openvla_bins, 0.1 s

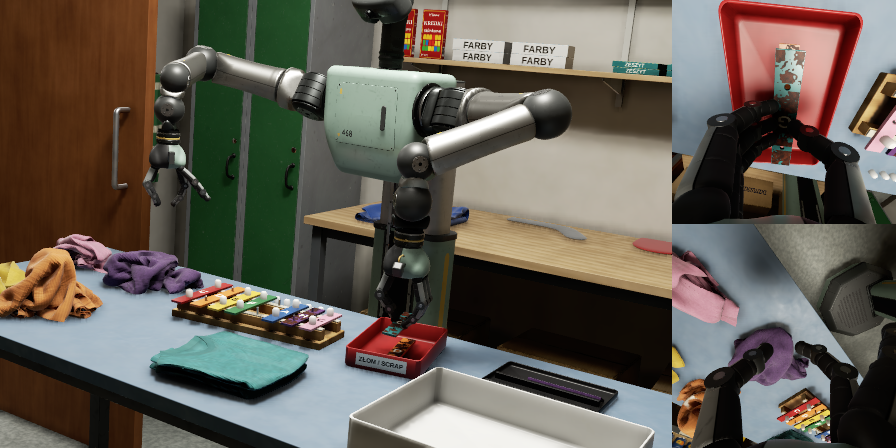R -438 -61 2201, -8 98 19, 93 0 38, 24, tips 0 -22 145, 23 102 129, 0 20 147, -23 102 129. L 129 185 1710, -8 98 20, -93 -14 33, 10, tips 0 13 142, 23 -15 146, 0 -15 146, -23 -15 146. Base. Camera 1380, 8 -98 -19

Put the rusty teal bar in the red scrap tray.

128 128 128 128 128 128 49 128 128 128 128 128 128 128 128 128 128 128 128 128 132 127 128 128 128 0 128 128 128 128 128 128 128 128 128 128 128 128 128 128 128
